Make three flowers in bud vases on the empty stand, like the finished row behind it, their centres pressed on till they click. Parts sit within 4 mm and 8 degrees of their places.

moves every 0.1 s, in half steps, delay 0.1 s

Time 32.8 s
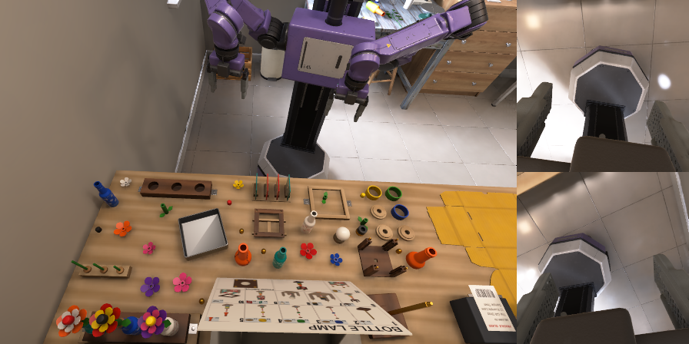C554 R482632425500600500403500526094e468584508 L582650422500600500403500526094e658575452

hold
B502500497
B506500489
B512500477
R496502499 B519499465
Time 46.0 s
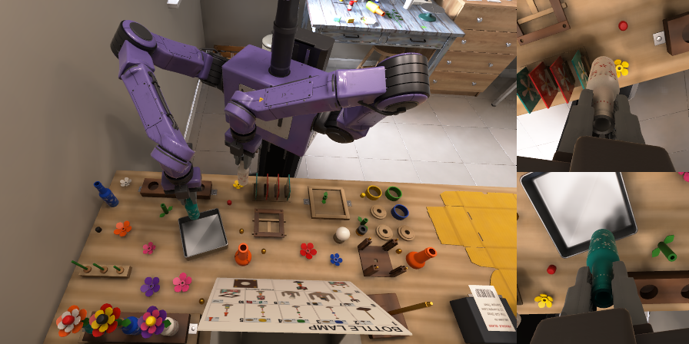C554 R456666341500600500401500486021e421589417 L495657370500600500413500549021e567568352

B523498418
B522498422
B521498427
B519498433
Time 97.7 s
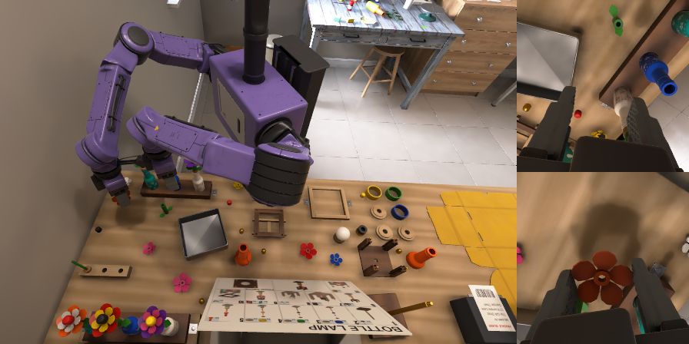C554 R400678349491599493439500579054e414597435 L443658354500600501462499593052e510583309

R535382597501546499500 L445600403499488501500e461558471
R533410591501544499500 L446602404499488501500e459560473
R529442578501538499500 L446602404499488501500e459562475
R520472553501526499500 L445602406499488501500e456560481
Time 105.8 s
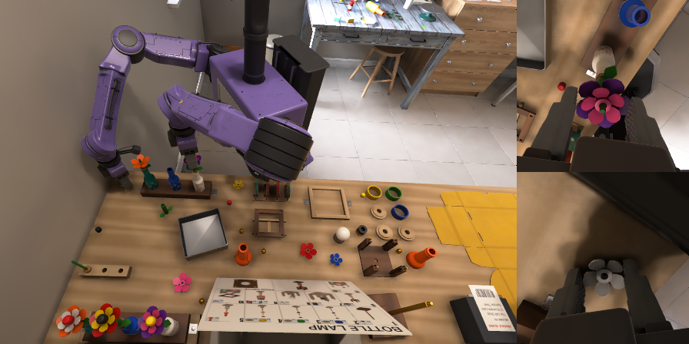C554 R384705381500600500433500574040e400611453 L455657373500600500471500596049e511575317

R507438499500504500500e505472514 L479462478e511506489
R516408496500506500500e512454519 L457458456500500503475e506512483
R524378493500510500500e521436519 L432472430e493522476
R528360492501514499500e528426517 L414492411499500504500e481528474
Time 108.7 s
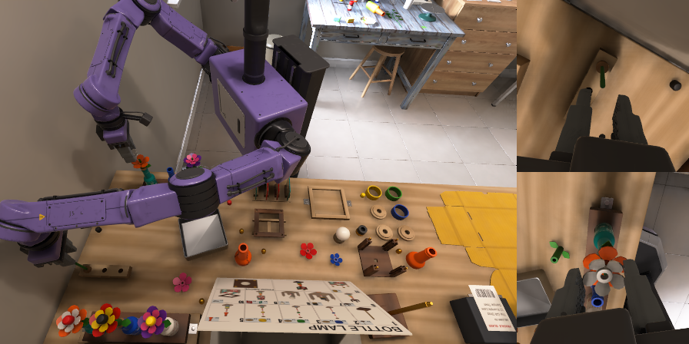C554 R409654373500600500471500596040e418580455 L384672301490599497471500596024e472613317

R520520506 L487520496
R508518503 L486532494
R501518501 L487542496
R500518500 L492548497
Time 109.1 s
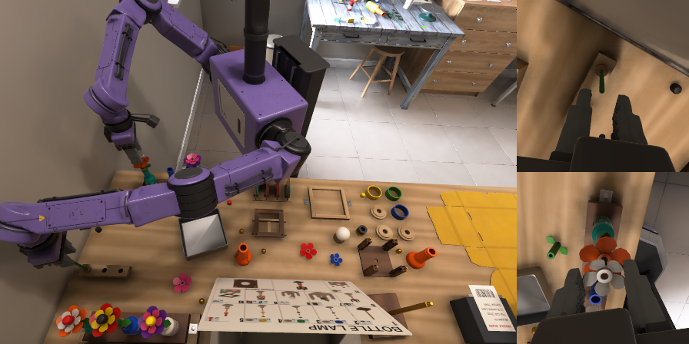C554 R413656374500600500471500596040e419579455 L382674300490599497471500596024e470615319

R500518500 L496548499
R500520500 L499550499
R500524500 L501548499
R500522500 L500540500
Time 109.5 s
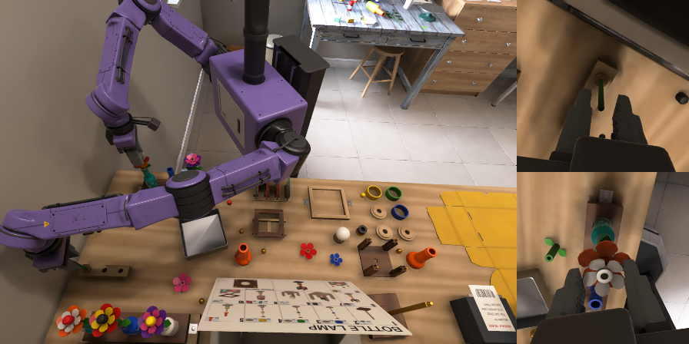C554 R413659374500600500471500596040e418580455 L381682300490599497471500596024e468619320

R500518500 L500528500
hold
hold
R501502501
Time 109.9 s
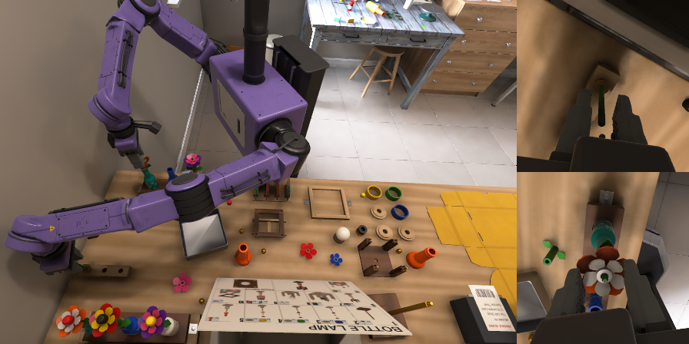C554 R413662374500600500471500596040e418581454 L381687300490599497471500596024e468621319

R501500501500500500509 L500500500500500500476
hold
hold
R500500500
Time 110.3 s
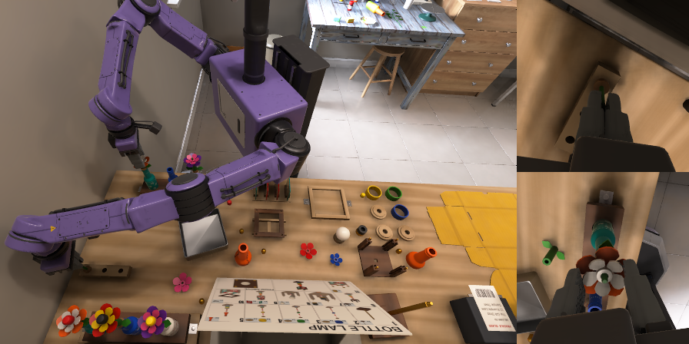C554 R413662374500600500471500596040e418580454 L381687300490599497471500596005e468621320

hold
hold
R500498500 L501498501
R500488500 L501488501
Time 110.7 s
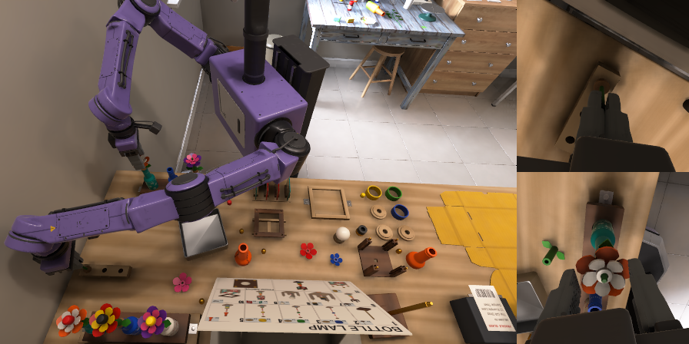C554 R413662374500600500471500596049e418581454 L381687300490599497471500596005e468621320

R499474504e498498510 L500476500
R487458524 L501460499
R474452551 L503446503e509480494
R455464583 L519442526
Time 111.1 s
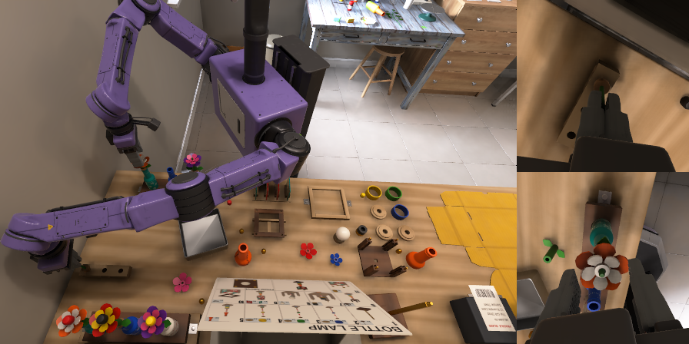C554 R412658376500600500471500596049e418580455 L381684300490599497471500596005e468620319

R443484605 L540444553
R436506621e481516613 L561446580
R435520622e481526613 L578448597
R442524609e484530602 L586450609
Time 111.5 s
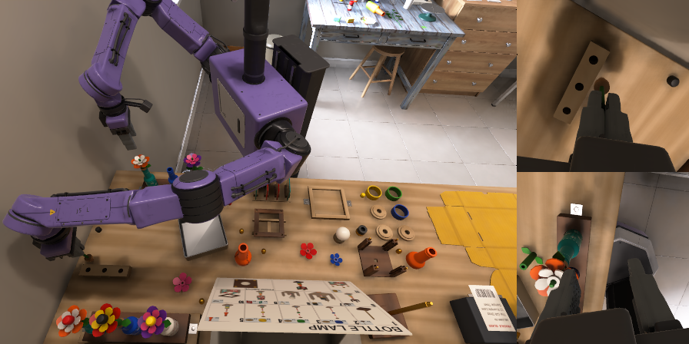C554 R404656391500600500471500596049e417579469 L387675307489599496471500596005e474611315

R452522591 L590452613
R469516560 L592452615
L593452613e561434494
L592452612e557440501
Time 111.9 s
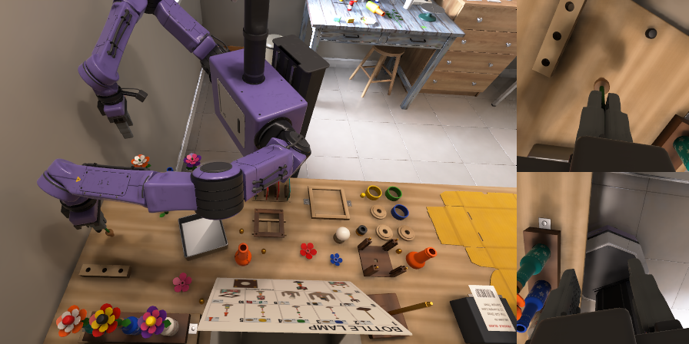C554 R397659404500600499471501596049e415583483 L399667324489599496471500596005e485599311

L590452613e552444505
L590452613e549444513
L589452614e545446518
L589452614e542446523
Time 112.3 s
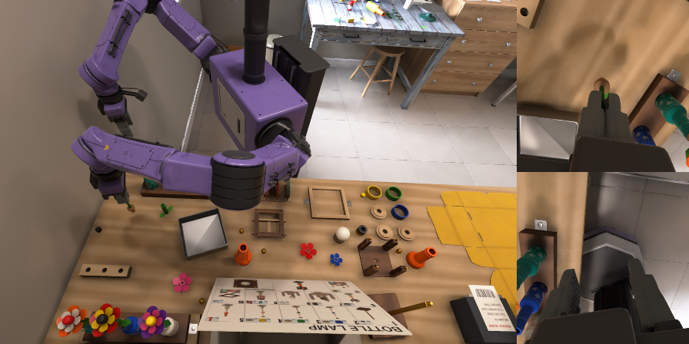C554 R396659405500600500471500596049e415584485 L413660341489599497471500596005e494589311

L590452613e541448527
L590452613e538448533
L589454612e535450536
L579462599
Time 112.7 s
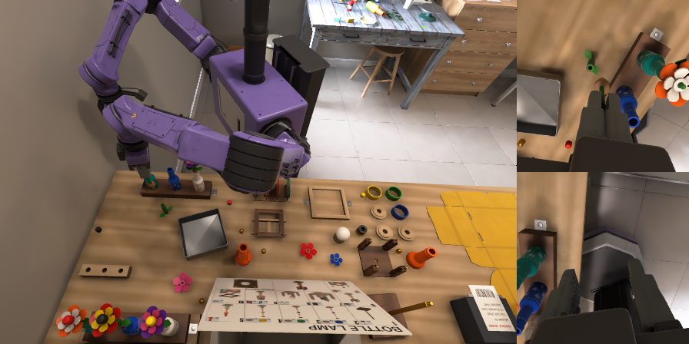C554 R396659405500600500471500596049e415584484 L425654356489599497471500596005e501581315

L567472583
L544484554
L524492530
hold
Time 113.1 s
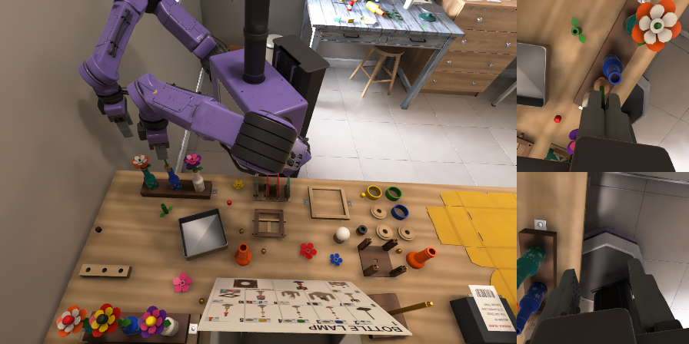C554 R396659405500600500471500596049e415584484 L436648370489599497471500596005e505575320

hold
hold
hold
L488506514
L478514524
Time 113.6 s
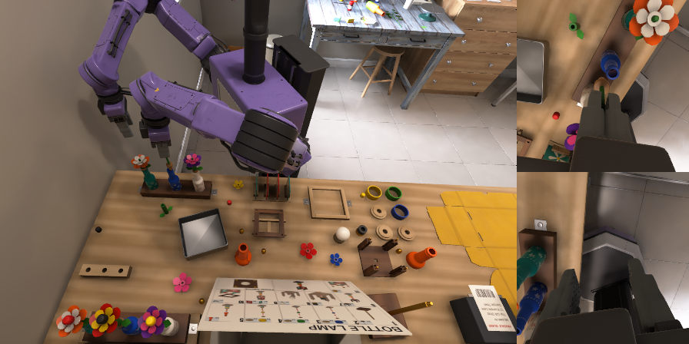C554 R396659405500600500471500596049e415584484 L436648371490599497471500596005e505575320

L478520524
R499500501 L486522517
L493518507
L499516501e490508496
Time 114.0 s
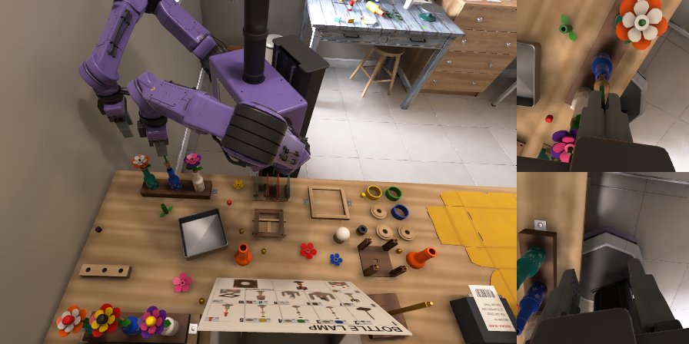C554 R396659405500600500471500596049e415584484 L434651374490599497471500596005e501574323

L500516500
L500518500
L500524500
L500530500
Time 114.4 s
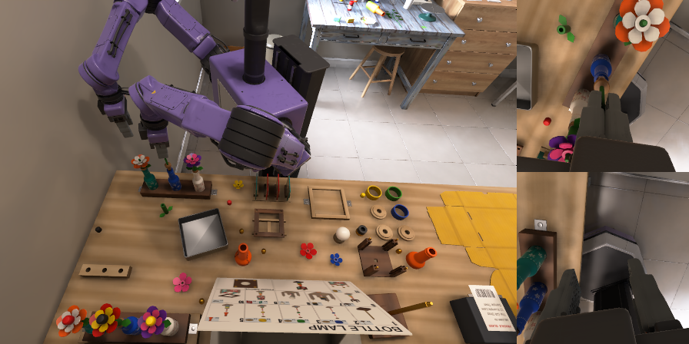C554 R396659405500600500471500596049e415584485 L433654374490599497471500596005e500575323

L501530501
L500524500500500500515
L500514500
hold
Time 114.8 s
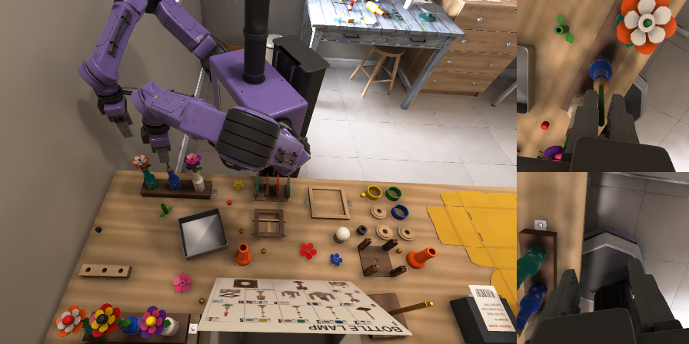C554 R396659405500600500471500596049e415584485 L433658374490599497471500596020e498576323

hold
R500500503 L500498500
R494500520 L500488500
R485500542 L500472500
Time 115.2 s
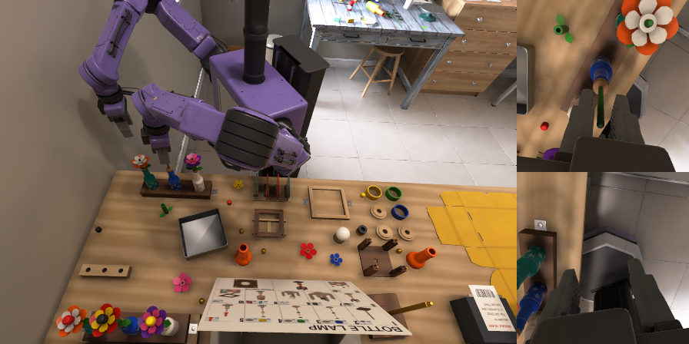C554 R396659405500600500471500596049e415584485 L433658374490599497471500596020e498576323

R473498573e506524569 L500454500
R467498596e510534588 L500440497500502500500
R467500599 L496436476500506497500
R472500586 L492444452502510493511e520512469
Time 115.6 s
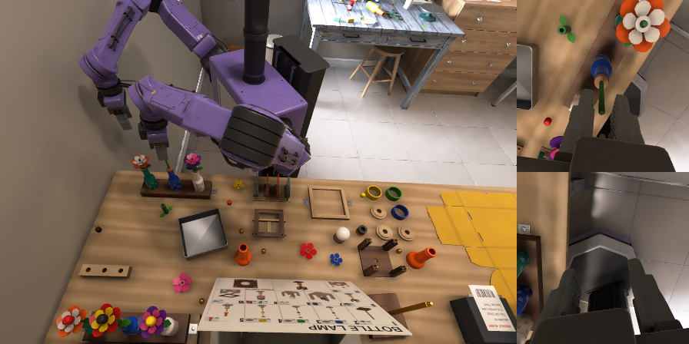C554 R393659414500600500471500596049e416586493 L433653374490599497471500596020e500575323

R482502556 L490482429502514490500
L490528418503516489500
L490576423503516489500
L491604436502512490500e477554456
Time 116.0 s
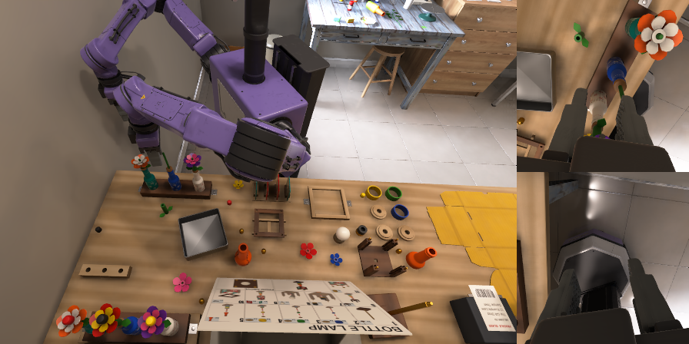C554 R390659425500600500471500596049e417590503 L432649364494600499478500598031e502578318

L494620450502510493500e471556461
L495624460500508494500e467558466
L496628465500508497500e466556471
R500498500 L498628469500506497500e465556475
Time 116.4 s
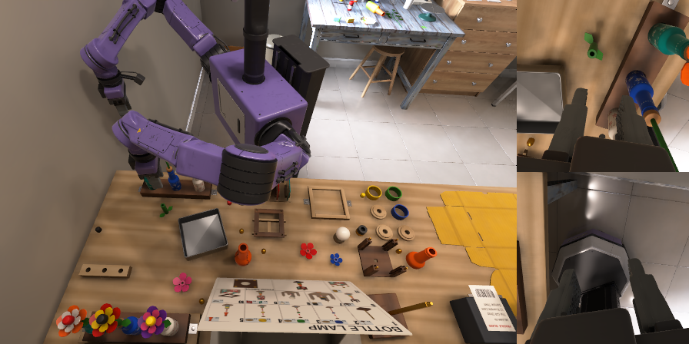C554 R390659425500600500471500596049e418591503 L431667356499600500484500599031e498586311

L499614476500506497500e468550481
L497594483e473540487
L499560490e482528493
hold
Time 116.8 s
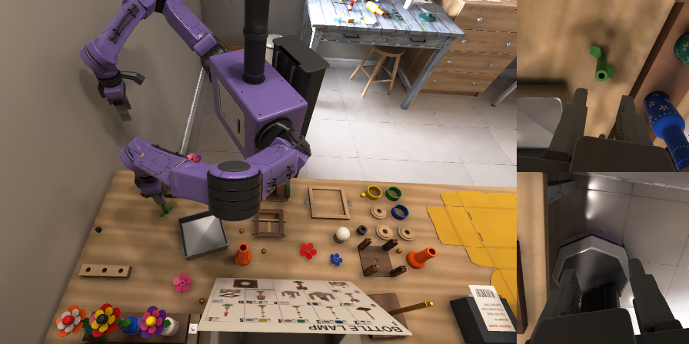C554 R390659425500600500471500596049e418590503 L430684352500600500486500599031e493594308

L500512497
hold
hold
L500500500
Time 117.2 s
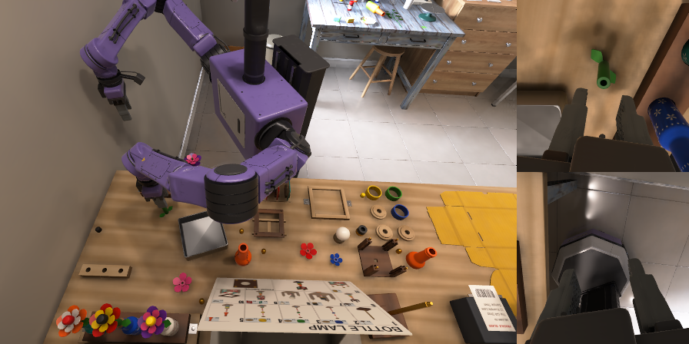C554 R390659425500600500471500596049e418591503 L430686352500600500487500599031e492596308

L499502501
L492516500
L483532497
L485552496
L489564497
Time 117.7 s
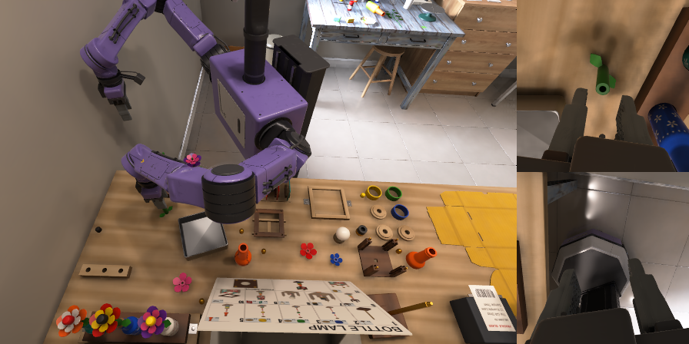C554 R390659425500600500471500596049e418591503 L429689352500600500487500599031e491597308

L496574499e473536498
L499574501e473538498
L500560500
L500542500
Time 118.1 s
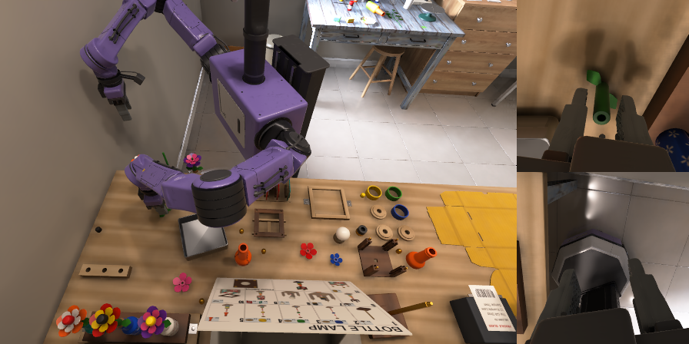C554 R390659425500600500471500596049e418591503 L428700351501600500487500599031e486601308

hold
hold
hold
L500500500500500500479
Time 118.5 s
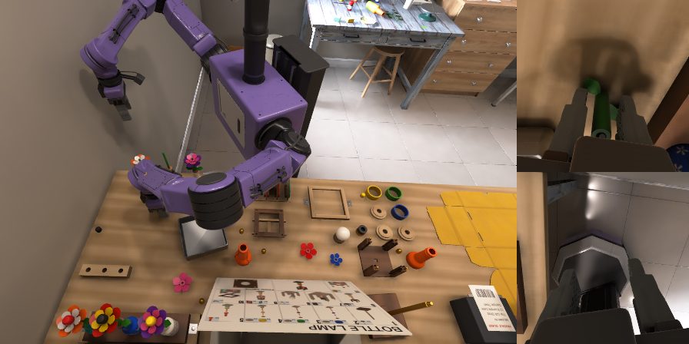C554 R390659425500600500471500596049e418591503 L428703351500600500487500599031e484604308

hold
L500500500
hold
R500502497 L500498500500500500495
R500510477 L500486500
R501520449500500500519 L500470500
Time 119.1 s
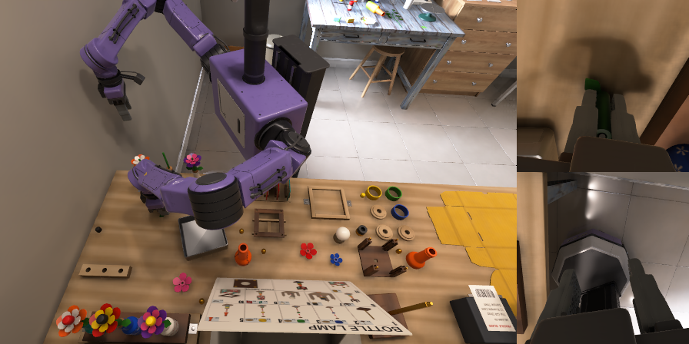C554 R390659425500600500471500596049e418591503 L428704351500600500487500599014e484604309

R503536411500502500500 L501440504500504500500
R505548381500504500500e459484381 L503412506500508500500e531462498
R505556361e458494359 L504384510500512500500e541452499
R506562352500504500500e460506349 L504364513500514500500e544448502
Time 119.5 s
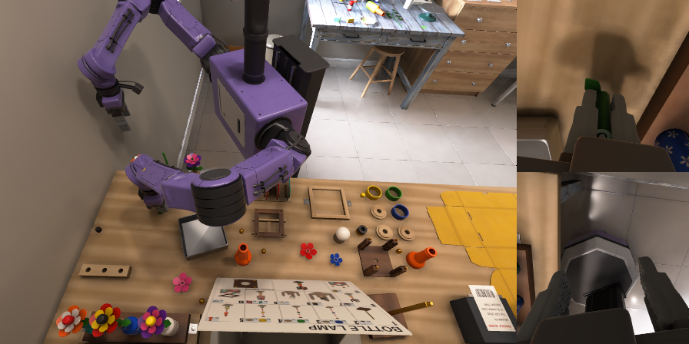C554 R390663415500600501472499596068e414588492 L428697352500600500488500599014e487600309

R506562349497504500500e468516347 L504354518500518500500e544444508
R507562346497506500500e475526345 L507350524500524500500e539446512
R507562346e485538347 L509352533501532499500e535450516
R507564346497506500500e494550347 L511354540501540499500e528454520
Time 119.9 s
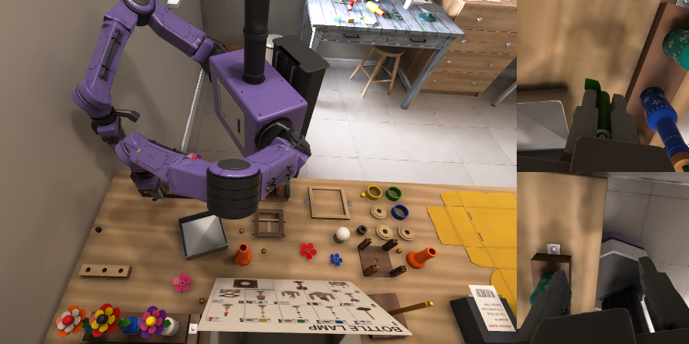C554 R390672393500600501475499597068e408589469 L428676354499600500497500600014e493592309

R507564346e502560350 L511358545501546499500e521458524
R506566349499506501500e512572354 L513364548499550499500e515460527
R506570352 L513382551499552499500e508468526
R506574357499504501500 L515406553500552500500
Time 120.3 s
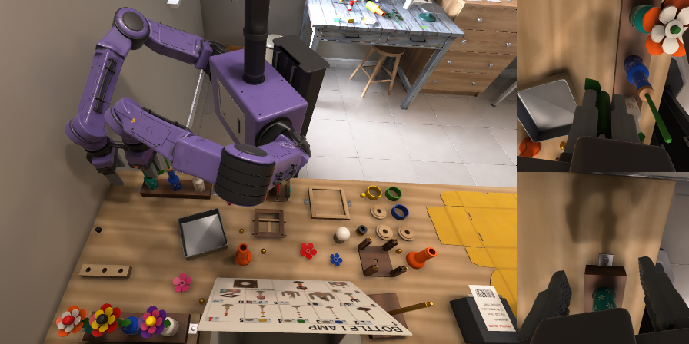C554 R391682370501600501477499597068e408597446 L430654360500600500518500598014e498586312

R506570374 L513436551500552500500
R506558397496504501500 L513462551500552500500
R504538432 L512482553500552500500
R502520462 L513494554500552500500
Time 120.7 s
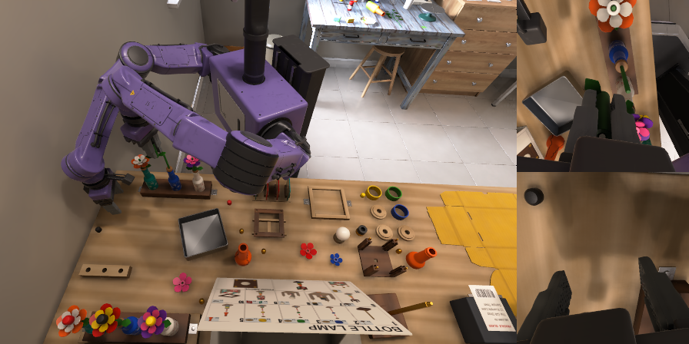C554 R391692350501600501479499598068e413611427 L432642368500600500544500590014e497582315

R499508484499500501500 L512502547501546499500e474510505
L509504538500538500500e477512502
L507504524500524500500
L504504513500514500500
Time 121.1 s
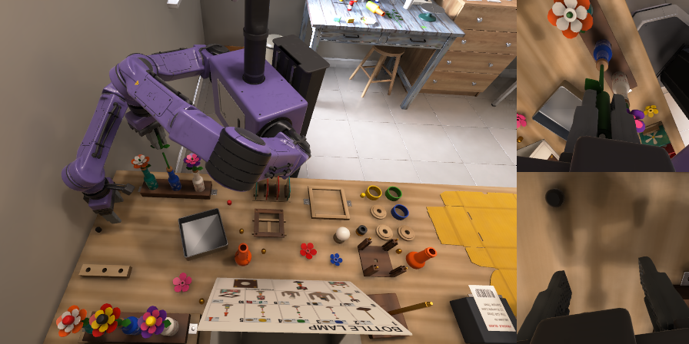C554 R392695346500600500480500598068e415615422 L434641375500600500565500576014e494583317

hold
hold
hold
hold
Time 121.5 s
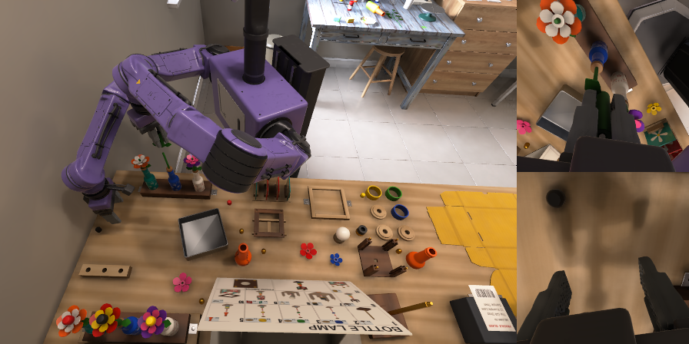C554 R392695346500600500480500598068e415615422 L434642377500600500570500572014e493584317

L499506487
L499514479
L499518476
L500520483
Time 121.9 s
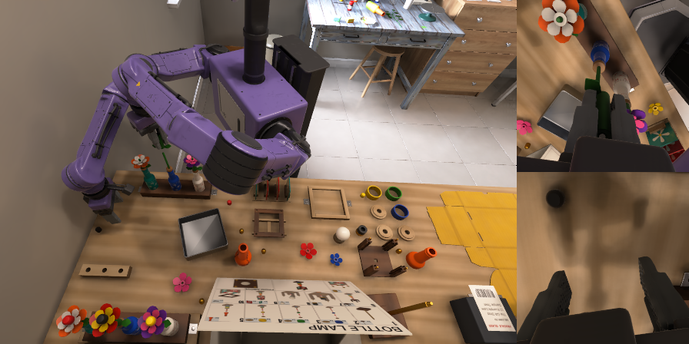C554 R392695346500600500480500598068e415615422 L434643375500600500570500572014e493584316

L500518492
L500516500
L499516501
L500518500
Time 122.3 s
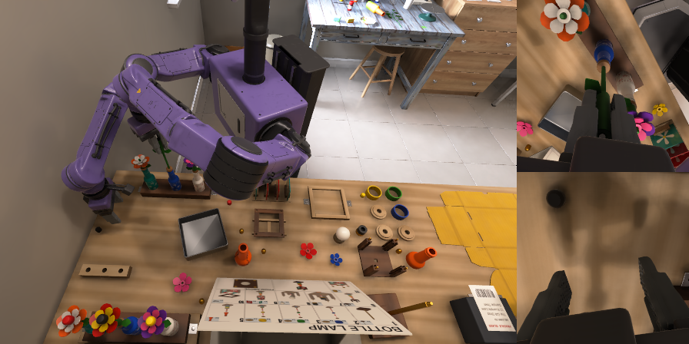C554 R392695346500600500480500598068e415615422 L434645374500600500570500572014e494586315

L500528500
L501542499
L500560500e483526488
L501574501e479532487
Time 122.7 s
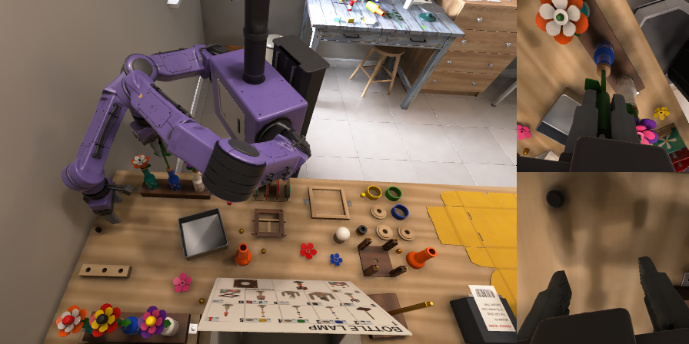C554 R392695346500600500480500598068e415615422 L434650374500600500570500572014e493587314

L501582501e478536486
L500582500e478536488
L500568500
L500546500500500500513
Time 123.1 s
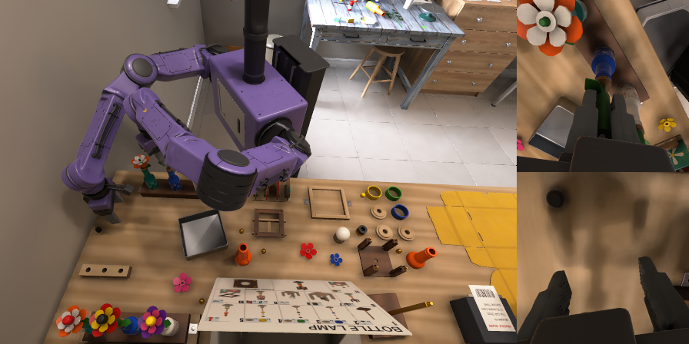C554 R392695346500600500480500598068e415615422 L434661374500600500570500572014e489592312

L501524501
hold
hold
R501496501 L500498500
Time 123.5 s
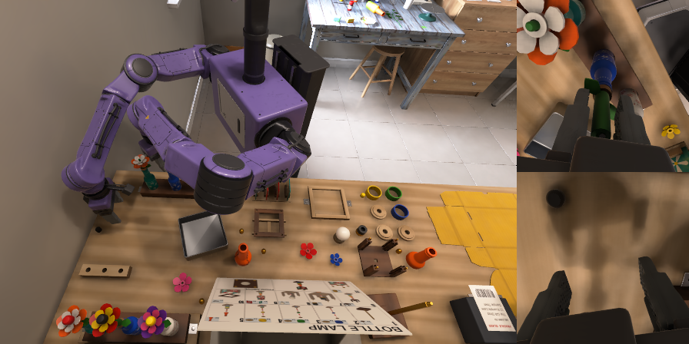C554 R392695346500600500480500598068e415615422 L434667374500600500570500572027e488594312

R507484502 L500476500
R514464503 L500448500
R524440505 L500410500
R531420506e504446521 L504388496e534460509
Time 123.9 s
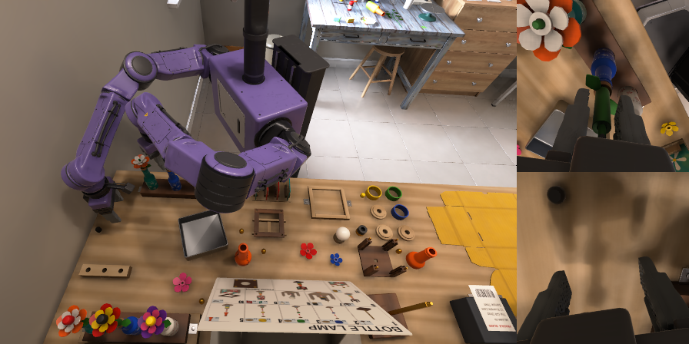C554 R393693346500600500480500598068e415614423 L434663374500600500570500572027e489593312

R532420508e504448521 L516400473500502500500
R528430506 L533432445500504500504
R518452505 L548478414500506500500
L560516395500508500500
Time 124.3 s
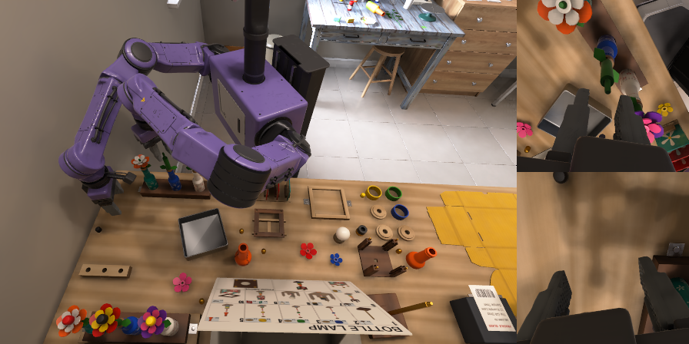C554 R397682347500600500480500598068e415606426 L436649371500600500570500571027e495588312

L565542386500508500500e596558424
L567554385500508500500e600570425
L568560384500508497500e606578431
L568562384500508497500e608582442
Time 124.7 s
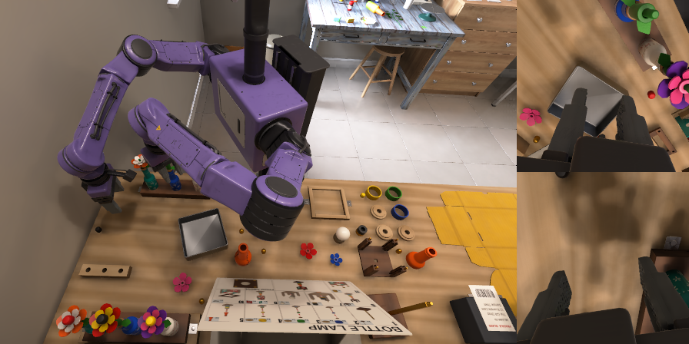C554 R398679347500600500480500598068e416604426 L445653355499600500573500568031e509595301

L570564385499508499500e612588452
L570564385499508499500
L570564385499508499500
L568564384499508499500
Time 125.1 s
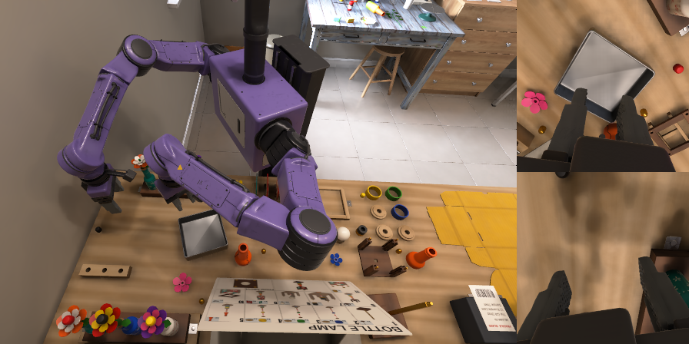C554 R398679347500600500480500598068e416604426 L456663335500600501576500565031e526607292

L568564384499508499500
L568564386499508499500
L561556399499508499500
L551546417
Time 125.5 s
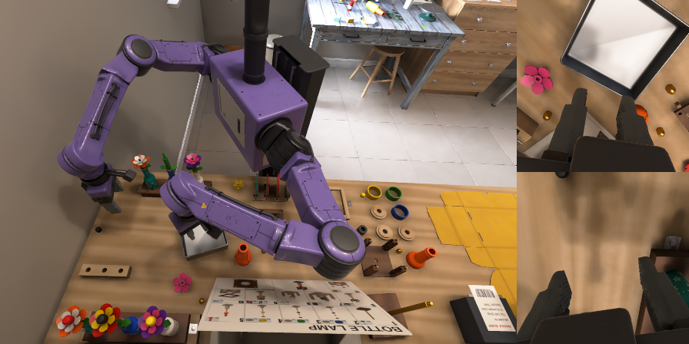C554 R398679347500600500480500598068e416604426 L466672318500600501579500562031e544621291

L533532445
hold
L507508487
hold
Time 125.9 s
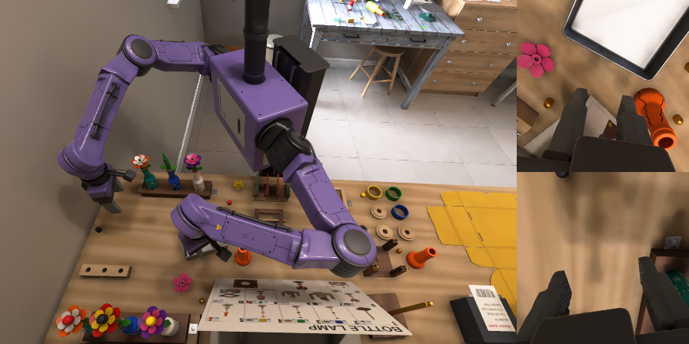C554 R398679347500600500480500598068e416604426 L471677309500600501580500560031e553629293

hold
hold
B499500502
B498500508
B495500517
